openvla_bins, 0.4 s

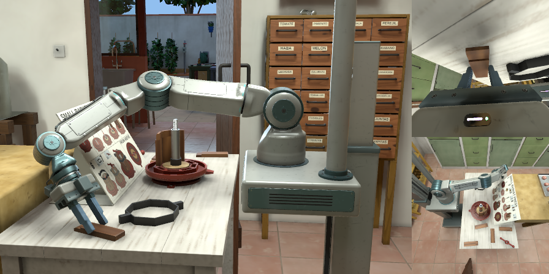R -268 213 1081, 55 82 -12, 47 -19 86, 37. Base. Camera 456, 0 -98 -21

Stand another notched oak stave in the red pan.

129 114 126 130 133 132 62 128 128 128
